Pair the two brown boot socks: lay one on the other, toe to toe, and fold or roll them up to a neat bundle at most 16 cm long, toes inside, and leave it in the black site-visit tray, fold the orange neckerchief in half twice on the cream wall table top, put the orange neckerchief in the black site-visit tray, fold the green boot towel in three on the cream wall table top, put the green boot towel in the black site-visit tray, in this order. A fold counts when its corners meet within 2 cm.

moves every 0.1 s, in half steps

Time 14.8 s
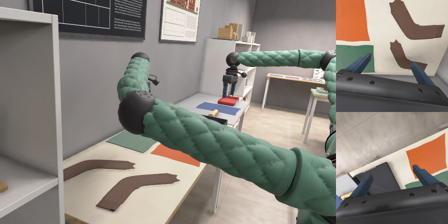C516 R596577629500600500442500418110e717510588 L471583536500600500443500418110e487548412

R501496497 L501498497
R501494497 L501494497
R501486497e480490504 L501486497e503498517
R502476495e481478506 L503476496e503486517
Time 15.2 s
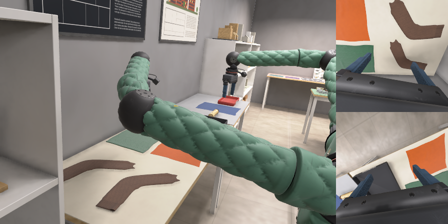C516 R596576629500600500442500418110e717510588 L471582537500600500442500418110e487547412

R502464495e481468506 L503466496e503476517
R503458496e480462504 L502458495e503470517
R501450497e479458503 L500450496e504466519
R501448497e479456503 L501448497e504464519
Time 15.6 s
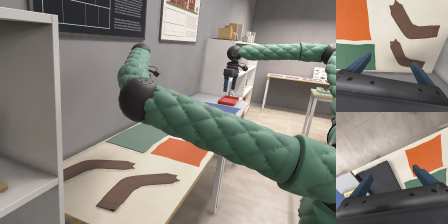C516 R596567629500600500442500418110e717502588 L471572536500600500442500418110e487539411

R501450497e480458504 L501452497e504466519
R501454497e479460507 L501456497e504468519
R500454496e479458507 L501456497e504466519
R502456495e480456504 L501456497e504466519
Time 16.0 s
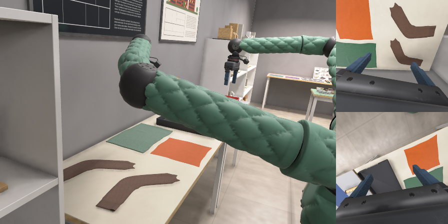C516 R596557629500600500442500418110e717493588 L471563536500600500442500418110e487530412

R503454496e480458504 L501456497e504466519
R503456496e478460505 L503458496e504468519
R501458497e478460505 L503460496e503470517
R500456496e478458505 L500456496e504468519
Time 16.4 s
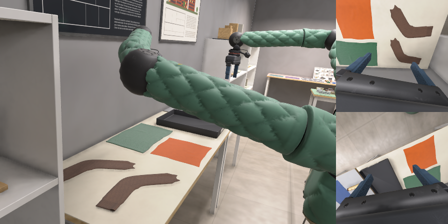C516 R596548629500600500442500418110e717484588 L471554536500600500442500418110e487521412

R500456496e478460505 L500456496e504468519
R503458496e479462507 L501460497e504470519
R503456496e479460507 L501458497e502468520
R503454496e478456505 L501454497e504464519
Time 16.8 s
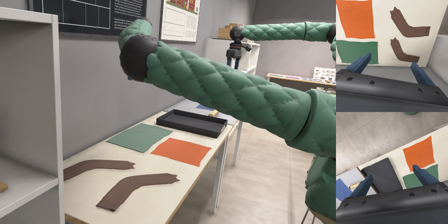C516 R596540629500600500442500418110e718475588 L471545537500600500442500418110e487512412

R503454496e478456505 L503454496e504466519
R500454496e476458506 L502456495e504468519
R500456496e476458506 L500456496e504468519
R501456497e478458505 L500456496e504466520
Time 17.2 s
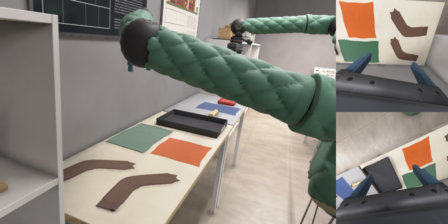C516 R596531629500600500442500418110e718466588 L471536536500600500442500418110e487503411

R501456497e478458505 L501456497e504466520
R503458496e478460505 L503460496e502470520
R502458495e478460505 L503460496e502470520
R502460495e476460506 L501462497e502470520
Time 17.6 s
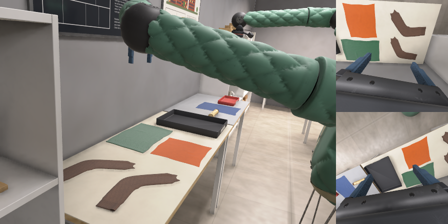C516 R596522629500600500442500418110e718457588 L471528536500600500442500418110e487495411

R503468496e477464508 L500470496e502474520
R501480497e476476506 L500480496e502486520
R501490497
hold
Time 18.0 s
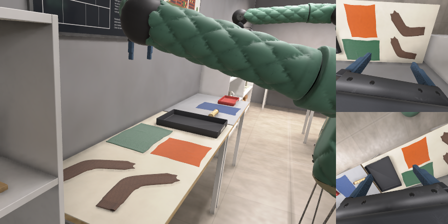C516 R596519629500600500442500418110e718452588 L471525536500600500442500418110e487490411

hold
L503494496
hold
L504494491
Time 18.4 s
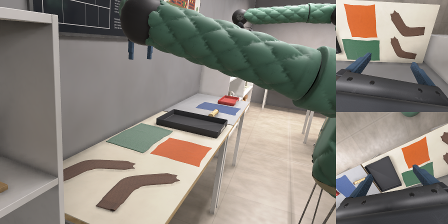C516 R596519629500600500442500418110e718452588 L471525536500600500442500418110e487490411

L516496475
L528496457
L536496441
L540496436
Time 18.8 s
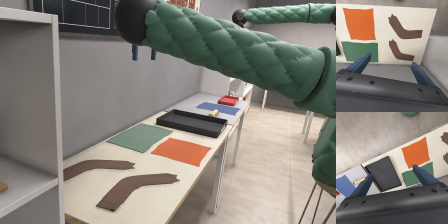C516 R596519629500600500442500418110e718452588 L477525527500600500443500418110e485490403

L536496446
L528498459
L515498478
hold
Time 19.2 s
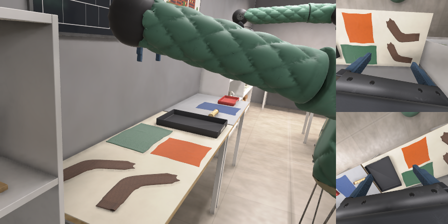C516 R597519629500600500442500418110e718452588 L481525520500600500442500418110e483490395

hold
hold
hold
hold
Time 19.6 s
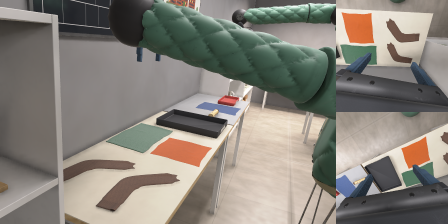C516 R596519629500600500442500418110e718452588 L481525521500600500442500418110e483491395

L502496492
L502494492
L502494492
hold
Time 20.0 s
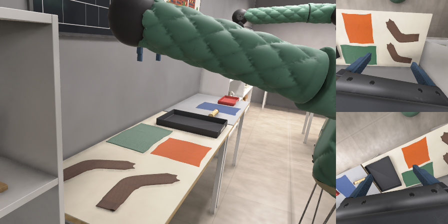C516 R596519629500600500442500418110e718452588 L482524520500600500442500418110e483490394

hold
hold
hold
B502497504
B506493511
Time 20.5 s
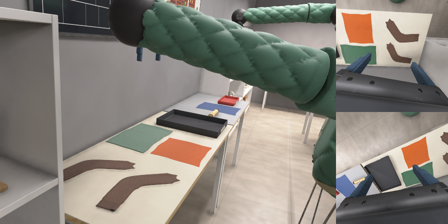C516 R595519629500600500443500418110e717452589 L481524519500600500443500418110e483490394

B511489519
B515486525
B519482531
B522479537
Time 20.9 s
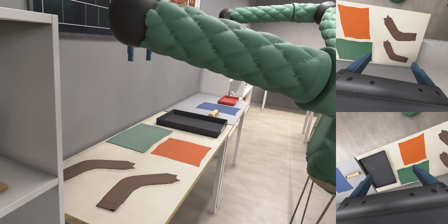C516 R575519633500600500450500413110e702452601 L471525513500600500450500413110e484491390

B525476543
L503494494 B528473547
B530471550
B531471552
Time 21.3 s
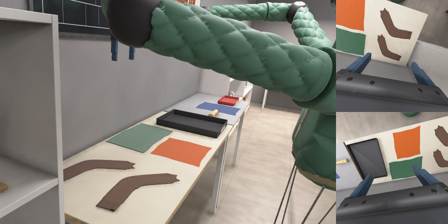C516 R542519634500600500463500407110e673452620 L456524501500600500463500407110e486490381

B532470554
B531470552
B531470552
R504494495 B530472549
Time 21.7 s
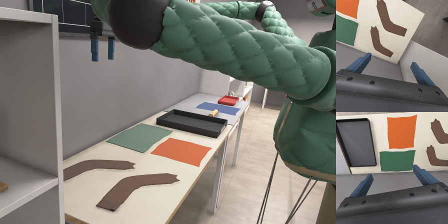C516 R504519631500600500478500402110e636452638 L440525486500600500478500402110e490490371

B527475545
B524477541
B522479538
B518482531
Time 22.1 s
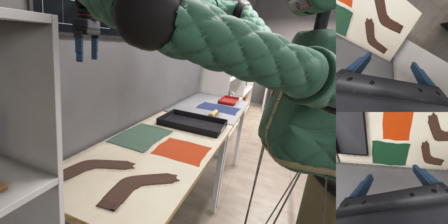C516 R478519624500600500490500401110e606452647 L431524472500600500490500401110e494490363

B514486524
B510490518
B506494510
hold
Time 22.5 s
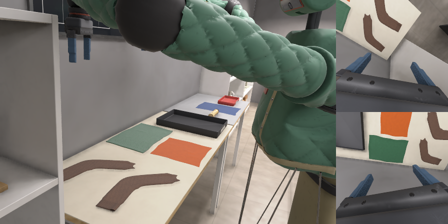C516 R467519621500600500494500400110e593452650 L428524467500600500494500400110e496490361

hold
hold
hold
hold
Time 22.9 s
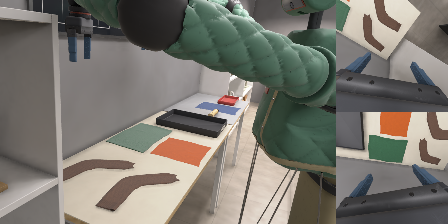C516 R468519620500600500494500400110e592452650 L428524467500600500494500400110e496490361

hold
hold
R507494501500502500500 L505496497
R511494503501504502500
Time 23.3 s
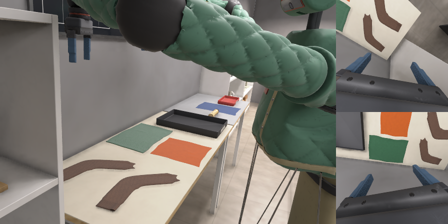C516 R468519621500600500493500400110e592452650 L428524467500600500494500400110e496490361

R514494508501506502500
R514496513501508502500
R515496519501510502500
R517496523500512500500
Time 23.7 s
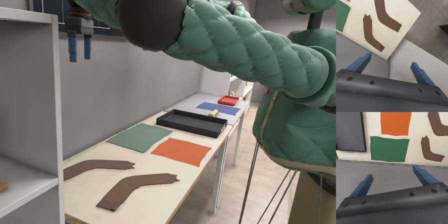C516 R471519625499600500487500401110e596454652 L428524467500600500494500400110e496490361

R518498524498514501500
R522500527499516503500
R526498531499518503500
R529500532501518502500
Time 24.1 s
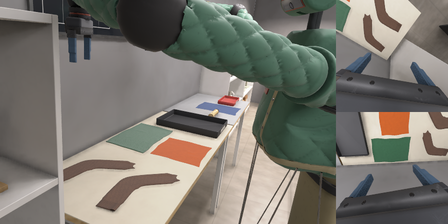C516 R475520632497600499474499403110e602457655 L428524467500600500494500400110e496490361

R530502534501520502500
R530504534499522503500
R531508535499524503500
R534512536498526501500
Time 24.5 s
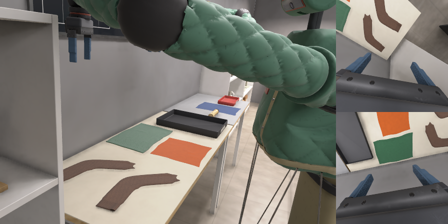C516 R481522639495600499458498409110e609462659 L428524467500600500494500400110e496490361

R533512534497526502500
R533516534497526502500
R534518532497528502500
R533522527497528502500
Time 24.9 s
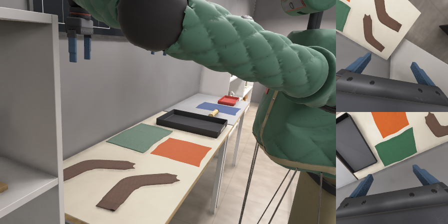C516 R488526647494600497441494420110e617471663 L428524467500600500494500400110e496490361

R532524524497528502500e516540516
R530530520495528503500e511546516
R527532519494530501500e511544515
R526534513494530501500e508544514
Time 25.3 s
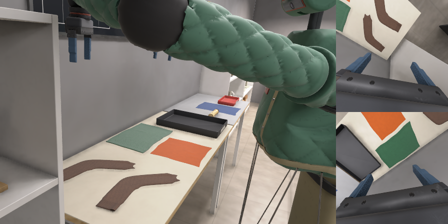C516 R493534652491599495425490435110e624482667 L428524467500600500494500400110e496491361

R523536508494528501500e505546513
R520538503494528501500e501544511
R517538497493528499500e499544510
R512538489493526499500e491556512
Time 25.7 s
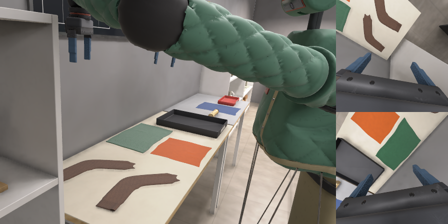C516 R496543652489599491413486453110e628492670 L428524467500600500494500400110e496491361

R506540483494526501500e483576514
R500540479494526501500e478590514
R494538473493524499500e474600515
R491540468493522499500e461608512
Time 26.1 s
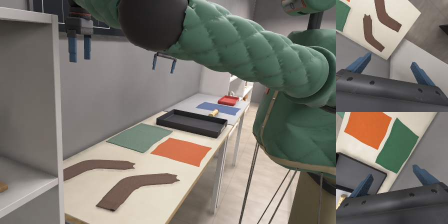C516 R494552648487598488406484471110e628503672 L428524467500600500494500400110e496491361

R485546460493522499500e457614510
R480556456492520498500e450616505
R478572453494518497500e443616504
R477584446495514496500e439610497
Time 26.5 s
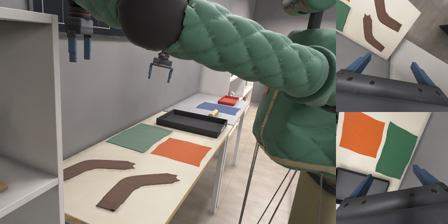C516 R489566639487598485402485486110e621520673 L428524467500600500494500400110e496490361

R474588437496510493500e430602493
R472588429498510492500e428592490
R472582424499508494500e428586485
R473578419499506494500e426576482
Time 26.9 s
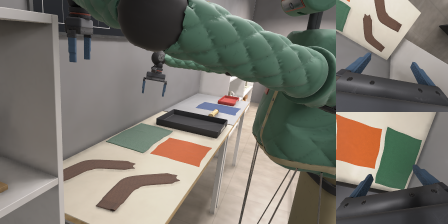C516 R482586624492598483401491493110e609537672 L428524467500600500494500400110e496491361

R475570418500506496500e425560480
R474562416503506496500e424554478
R476554415503504496500e422550475
R476548415503502496500e424544474
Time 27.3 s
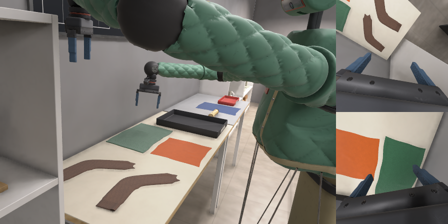C516 R476600606495599485400495496110e596546668 L428524467500600500494500400110e496490361

R478546416503502498500e423536472
R482540418503502498500e427532472
R484534422506500499500e426526470
R485530424506500499500e429520471
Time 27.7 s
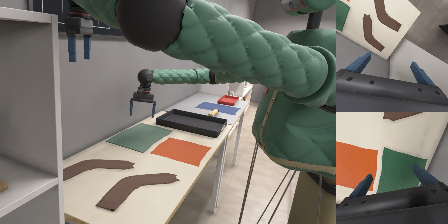C516 R471609589497599489400497497110e582551663 L428524467500600500494500400110e496490361

R485524428505500502500e433516471
R489522435505500502500e438514471
R491520439505500502500e441512471
R493516447505500502500e443506472
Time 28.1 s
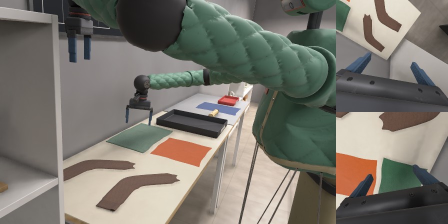C516 R468615575496600493400496497110e570553659 L428524467500600500494500400110e496490361

R494512448505498502500e446504473
R495510455505498502500e450506473
R496510461505500502500e457506476
R497506465e461500478
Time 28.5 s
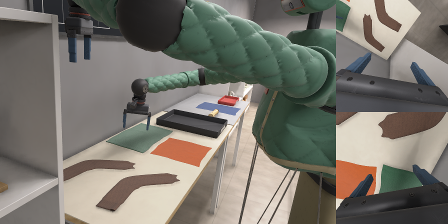C516 R466618566496600497400495496110e562553655 L428524467500600500494500400110e496490361

R499504469503500501500e462502478
R500502475504498503500e469504481
R500504479e474508482
R501502486503500501500e478506485
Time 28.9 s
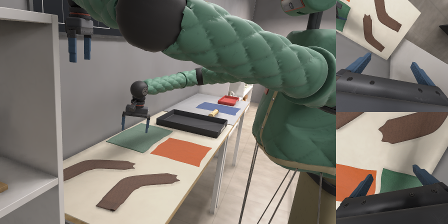C516 R466619561495600499400495495110e557552652 L428524467500600500494500400110e496490361

R501498490e483502489
hold
hold
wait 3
R502494495
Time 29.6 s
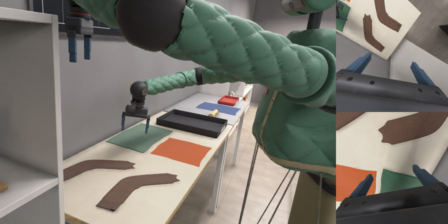C516 R466619561495600499400495496110e556552652 L428524467500600500494500400110e496490361

hold
R503494496
R503496498
hold
R503498498500500500460 L503498496500500500460
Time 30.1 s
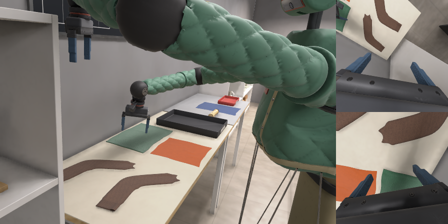C516 R466619560495600500400495496110e556552652 L428524467500600500494500400110e496490361

R502500495500500500460 L496520500501502502460
R501502490500500500460 L488550507502506503460
R501504486500500500460 L479580512504510503460
R500506484500500500464 L474594515505510504472
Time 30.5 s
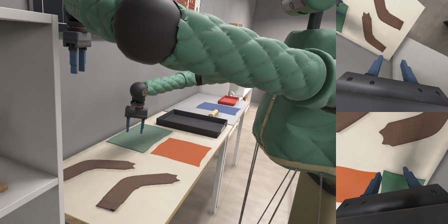C516 R466620558495600499400495496049e555553651 L424537469499600501489501401042e494496362

R500506484 L472602516503510505500
R502506483 L474602515503512505500e480556525
R503506485 L475598516503512505500e482552526
R503506485 L475600516504512507500
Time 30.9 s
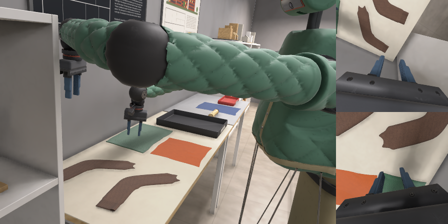C516 R465622555495600499400495496042e553554649 L418560473495600504481503402042e491506364

R503506485 L474604515506512506500
R502506483 L471602514505512504500
R501508481 L472602516503512505500
R501508481 L473604517504512507500
